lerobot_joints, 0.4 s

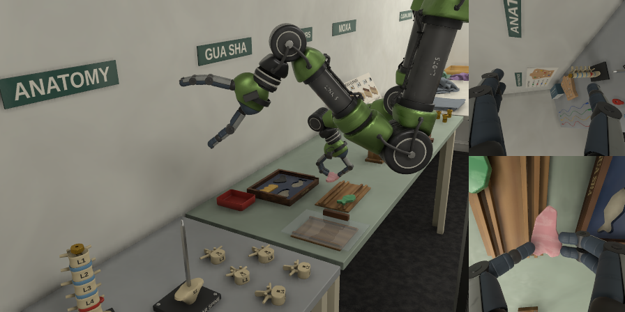R joints 28 3 74 -14 -109 -21, 367 -399 59, 8 -4 -100, 99 -12 9, 34, tips 0 -25 129, 12 24 131, -12 26 131. L joints 17 5 135 0 -108 0, 569 371 504, 91 28 -32, -30 -10 -95, 126, tips 0 75 145, 12 -74 147, -12 -74 147. Torso joints 832. Base. Camera 196 1210 722, 32 -89 -33, -95 -32 -6
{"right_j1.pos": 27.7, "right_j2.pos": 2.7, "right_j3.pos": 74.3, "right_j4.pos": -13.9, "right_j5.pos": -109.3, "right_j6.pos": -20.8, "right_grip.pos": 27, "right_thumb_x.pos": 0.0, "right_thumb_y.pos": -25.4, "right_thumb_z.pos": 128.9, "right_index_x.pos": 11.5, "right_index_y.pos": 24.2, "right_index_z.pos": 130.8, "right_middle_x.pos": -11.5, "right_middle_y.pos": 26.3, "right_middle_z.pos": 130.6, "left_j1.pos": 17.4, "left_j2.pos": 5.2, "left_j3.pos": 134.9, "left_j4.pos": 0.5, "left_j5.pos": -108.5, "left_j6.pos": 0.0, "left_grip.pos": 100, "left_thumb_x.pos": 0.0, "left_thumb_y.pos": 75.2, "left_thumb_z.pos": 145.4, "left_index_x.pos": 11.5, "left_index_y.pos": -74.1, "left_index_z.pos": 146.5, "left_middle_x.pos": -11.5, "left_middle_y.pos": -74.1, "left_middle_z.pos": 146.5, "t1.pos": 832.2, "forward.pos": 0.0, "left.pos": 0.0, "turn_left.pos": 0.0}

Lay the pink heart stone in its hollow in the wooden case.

{"right_j1.pos": 28.4, "right_j2.pos": 5.1, "right_j3.pos": 74.2, "right_j4.pos": 17.2, "right_j5.pos": -108.1, "right_j6.pos": 26.0, "right_grip.pos": 15, "right_thumb_x.pos": 0.0, "right_thumb_y.pos": -14.4, "right_thumb_z.pos": 123.9, "right_index_x.pos": 11.5, "right_index_y.pos": 16.2, "right_index_z.pos": 127.8, "right_middle_x.pos": -11.5, "right_middle_y.pos": 17.3, "right_middle_z.pos": 127.6, "left_j1.pos": 17.4, "left_j2.pos": 5.2, "left_j3.pos": 134.9, "left_j4.pos": 0.5, "left_j5.pos": -108.5, "left_j6.pos": 0.0, "left_grip.pos": 100, "left_thumb_x.pos": 0.0, "left_thumb_y.pos": 75.2, "left_thumb_z.pos": 145.4, "left_index_x.pos": 11.5, "left_index_y.pos": -74.1, "left_index_z.pos": 146.5, "left_middle_x.pos": -11.5, "left_middle_y.pos": -74.1, "left_middle_z.pos": 146.5, "t1.pos": 832.2, "forward.pos": 0.1, "left.pos": -0.1, "turn_left.pos": 0.0}
